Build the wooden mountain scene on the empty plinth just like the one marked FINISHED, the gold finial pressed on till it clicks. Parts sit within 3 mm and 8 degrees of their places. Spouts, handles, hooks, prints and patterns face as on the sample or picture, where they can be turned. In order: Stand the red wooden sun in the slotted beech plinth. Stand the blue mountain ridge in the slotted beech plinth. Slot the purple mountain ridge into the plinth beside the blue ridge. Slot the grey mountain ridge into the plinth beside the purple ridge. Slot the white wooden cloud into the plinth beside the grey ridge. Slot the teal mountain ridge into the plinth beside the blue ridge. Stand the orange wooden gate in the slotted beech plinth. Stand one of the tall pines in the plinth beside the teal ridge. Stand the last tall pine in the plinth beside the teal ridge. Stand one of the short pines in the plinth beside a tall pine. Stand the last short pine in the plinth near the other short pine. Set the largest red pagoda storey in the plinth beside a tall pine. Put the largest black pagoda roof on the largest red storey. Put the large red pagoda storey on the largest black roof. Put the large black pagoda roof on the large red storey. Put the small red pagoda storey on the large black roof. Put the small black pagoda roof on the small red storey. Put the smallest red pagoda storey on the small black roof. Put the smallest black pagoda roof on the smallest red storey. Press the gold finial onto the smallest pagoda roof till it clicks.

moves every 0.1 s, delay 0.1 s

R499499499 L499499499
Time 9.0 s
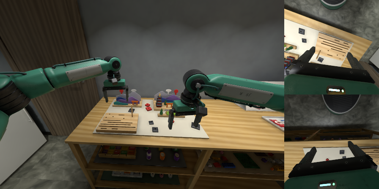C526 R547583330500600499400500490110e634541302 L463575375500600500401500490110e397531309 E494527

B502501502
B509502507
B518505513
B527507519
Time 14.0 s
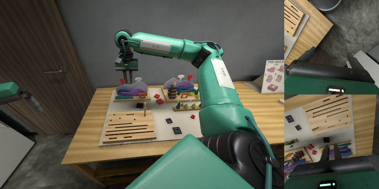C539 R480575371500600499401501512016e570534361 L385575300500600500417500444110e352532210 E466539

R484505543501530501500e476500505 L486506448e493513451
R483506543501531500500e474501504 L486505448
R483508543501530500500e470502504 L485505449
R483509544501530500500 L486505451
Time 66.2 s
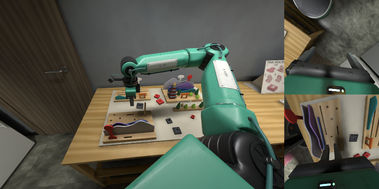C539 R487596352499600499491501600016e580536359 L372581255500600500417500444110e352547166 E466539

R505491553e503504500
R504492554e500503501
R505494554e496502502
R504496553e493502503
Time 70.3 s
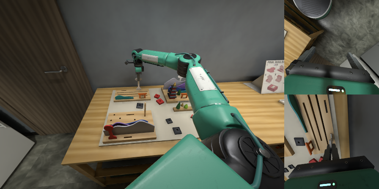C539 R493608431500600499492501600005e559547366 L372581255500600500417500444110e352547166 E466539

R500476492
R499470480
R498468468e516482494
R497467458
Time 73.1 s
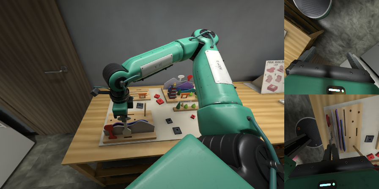C539 R481596315500600499491501600005e561526360 L372581255500600500417500444110e352547166 E466539

R501511499501500500500
R501505500
hold
hold
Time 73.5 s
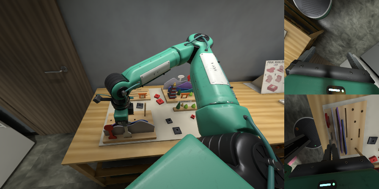C539 R481601315500600500491500600005e560527361 L372581255500600500417500444110e352547167 E466539

hold
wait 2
R501501500
R501502500
R501503500
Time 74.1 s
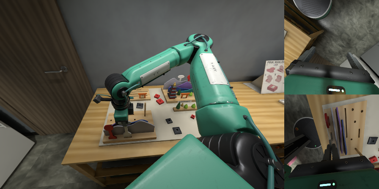C539 R481601316500600500491500600005e560528361 L372581255500600500417500444110e352547167 E466539

R501503499
R502503499
R502502500
R501503500e499499500
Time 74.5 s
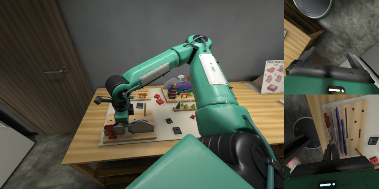C539 R481603316500600500491500600005e559528362 L372581255500600500417500444110e352547167 E466539

R501505500
R501505499
R501505499
R501505500
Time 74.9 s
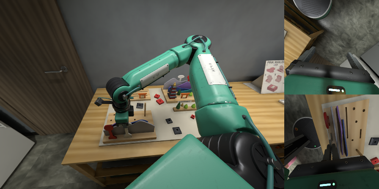C539 R481605316500600500491500600005e559529362 L372581255500600500417500444110e352547167 E466539

R501505500
R501504499
hold
hold
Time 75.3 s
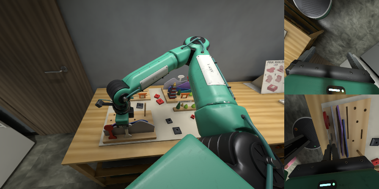C539 R481607315500600500491500600005e558530362 L372581255500600500417500444110e352547167 E466539

hold
R501499500500500501511
hold
hold
hold
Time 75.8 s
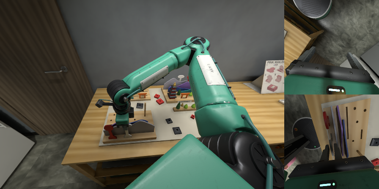C539 R481607316499600500491500600016e559530362 L372581255500600500417500444110e352547167 E466539

hold
hold
hold
hold
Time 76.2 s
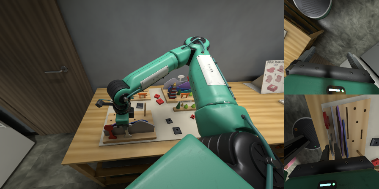C539 R481607316499600500491500600016e559530362 L372581255500600500417500444110e352547167 E466539

R502500500
hold
hold
hold
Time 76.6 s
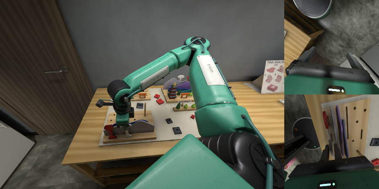C539 R481607316499600500491500600016e559530362 L372581255500600500417500444110e352547167 E466539

hold
R501494500
R501488500
R501481500
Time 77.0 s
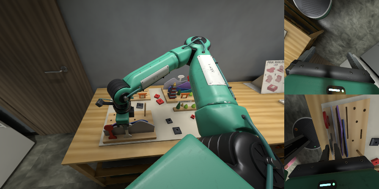C539 R481605316499600500491500600016e560529362 L372581255500600500417500444110e352547167 E466539

R500477503
R496478513
R491481525e506496498
R487489537e504501500
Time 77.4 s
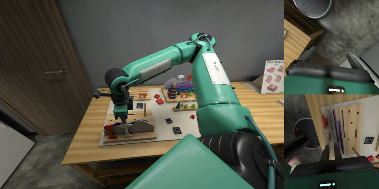C539 R479596322499600500491500600016e562526361 L372581255500600500417500444110e352547167 E466539

R485497545e500507502
R484503548e497508503
R483506549500500500500
R483508548
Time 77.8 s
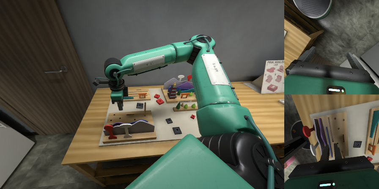C539 R471596342500600499491501600016e562529362 L372581255500600500417500444110e352547167 E466539

R484511547
R484513546
R484514546e483510504
R483515547e480510504
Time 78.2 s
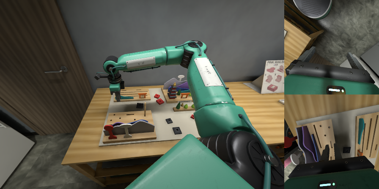C539 R464602363500600498491501600016e556534364 L372581255500600500417500444110e352547166 E466539

R483516545e478512504
R484518545
R484520544
R485520541
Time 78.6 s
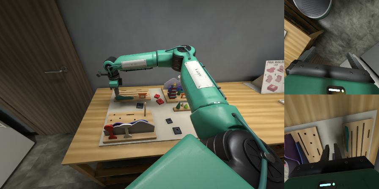C539 R457610383500600498491502600016e547540365 L372581255500600500417500444110e352547166 E466539

R487520536
R490519528
R492518520
R496514512
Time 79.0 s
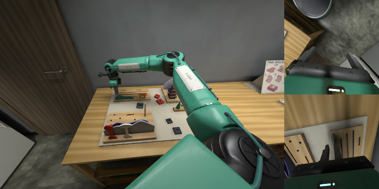C539 R452619396500600499491501600016e538547366 L372581255500600500417500444110e352547166 E466539

R498509505
hold
hold
hold
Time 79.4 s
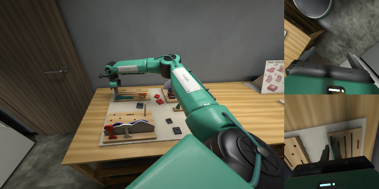C539 R451621398499600499491501600016e537549366 L372581255500600500417500444110e352547166 E466539

hold
R501503499500501500500
R501508499
R501515499
R501519500
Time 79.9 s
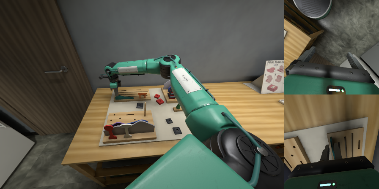C539 R451625398500600499492501600016e537550366 L372581255500600500417500444110e352547166 E466539

R501519500
R501515499
R501510499
R501506499e497501499
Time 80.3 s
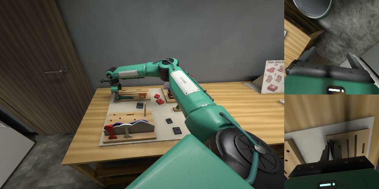C539 R451632398500600499492501600016e536554366 L372581255500600500417500444110e352547166 E466539

hold
hold
R501499500
R501500500
R501500499500500500484
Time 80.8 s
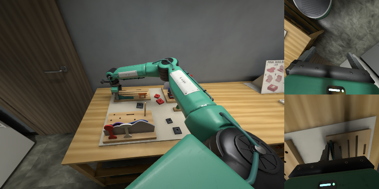C539 R451633398500600499492501600016e535553366 L372581255500600500417500444110e352547166 E466539

hold
hold
hold
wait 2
R501493500
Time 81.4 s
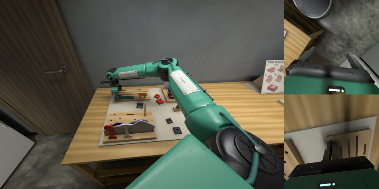C539 R451633397500600499492501600006e535553366 L372581255500600500417500444110e352547166 E466539

R501487499
R501482496
R502479491
R502479475
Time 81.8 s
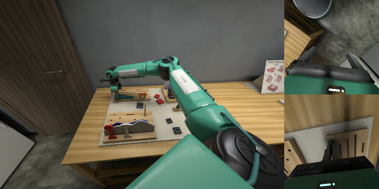C539 R451627397499600500492500600006e537550366 L372581255500600500417500444110e352547166 E466539

R503481462500500499500
R504486453500500498500
R503490449500500498500
R503494447499500498500
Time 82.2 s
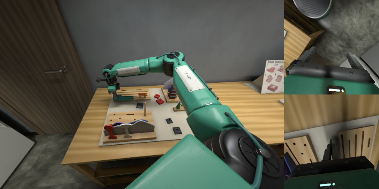C539 R452620380501600500492500600006e541544365 L372581255500600500417500444110e352547166 E466539

R503496447499500498500e497490498
R503499447500500498500e495491498
R503500448500499498500e491493498
R503502450e490495498
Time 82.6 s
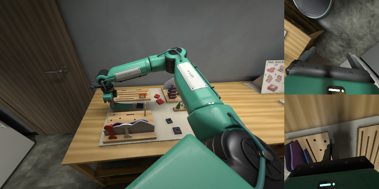C539 R453619357504600500492500600006e540540365 L372581255500600500417500444110e352547166 E466539

R503504455499500499500
R503507462
R502508472500500499500
R501508483
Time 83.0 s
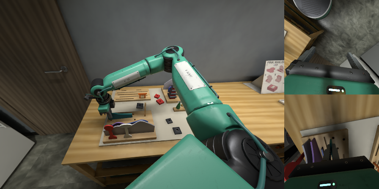C539 R454622339505600500492501600006e535540364 L372581255500600500417500444110e352547167 E466539

R501506491
R502503496
hold
R501499500
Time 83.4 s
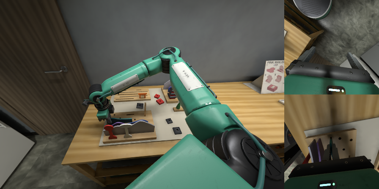C539 R454624335506600500492501600006e534540364 L372581255500600500417500444110e352547166 E466539

hold
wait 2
R501500500
R502501500
R502502500
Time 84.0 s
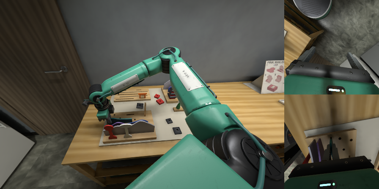C539 R454624335506600500492501600006e534541364 L372581255500600500417500444110e352547166 E466539

R501503500
R501503500
R501503500
R501502499
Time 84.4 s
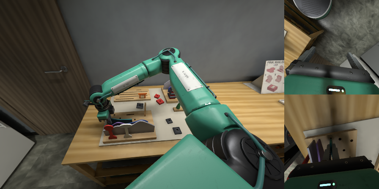C539 R454626335506600500492501600006e533542364 L372581255500600500417500444110e352547166 E466539

hold
hold
hold
R501500500
R501501500
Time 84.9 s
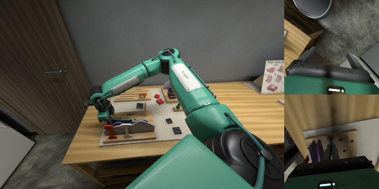C539 R454626335506600500492501600006e533542364 L372581255500600500417500444110e352547166 E466539

R500501500
R498501499
R499502499
R500503500500500502500
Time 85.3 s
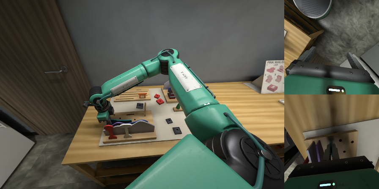C539 R453627335507600500492501600006e532542364 L372581255500600500417500444110e352547166 E466539

R501504500499500504500
R501505500499500504500
R501505500500500504500
R502504500500500503500
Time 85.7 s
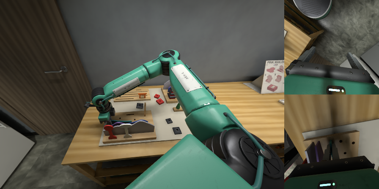C539 R453630335502600499492501600006e535544365 L372581255500600500417500444110e352547166 E466539

R502503500500500502500
hold
hold
R501500500500500500510
